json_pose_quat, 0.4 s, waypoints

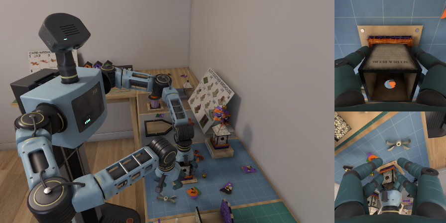R 486 -99 992, 3 31 -95, -100 9 0, 24, tips 19 -21 131, 19 20 131, -19 21 131, -19 -21 131. L 502 68 881, 0 -2 -100, 92 39 -1, 70, tips 19 43 131, 19 -43 131, -19 -43 131, -19 43 131. Base. Camera 625 -638 1636, -23 82 -52, 97 26 -1
{"right": {"position": [0.486, -0.099, 0.992], "rotation": [0.116, -0.667, 0.728, 0.105], "gripper": 0.024, "thumb": [0.019, -0.021, 0.131], "index": [0.019, 0.020, 0.131], "middle": [-0.019, 0.021, 0.131], "ring": [-0.019, -0.021, 0.131]}, "left": {"position": [0.502, 0.068, 0.881], "rotation": [0.005, 0.552, 0.834, -0.007], "gripper": 0.070, "thumb": [0.019, 0.043, 0.131], "index": [0.019, -0.043, 0.131], "middle": [-0.019, -0.043, 0.131], "ring": [-0.019, 0.043, 0.131]}, "base": [0.000, 0.000, 0.000]}

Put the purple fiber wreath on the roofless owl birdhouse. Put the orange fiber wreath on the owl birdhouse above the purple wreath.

{"right": {"position": [0.486, -0.099, 0.991], "rotation": [0.116, -0.670, 0.726, 0.105], "gripper": 0.025, "thumb": [0.019, -0.020, 0.131], "middle": [-0.019, 0.020, 0.131]}, "left": {"rotation": [0.003, 0.548, 0.836, -0.003], "gripper": 0.078, "thumb": [0.019, 0.048, 0.131], "index": [0.019, -0.048, 0.131], "middle": [-0.019, -0.048, 0.131], "ring": [-0.019, 0.048, 0.131]}, "base": [0.000, 0.001, 0.000]}
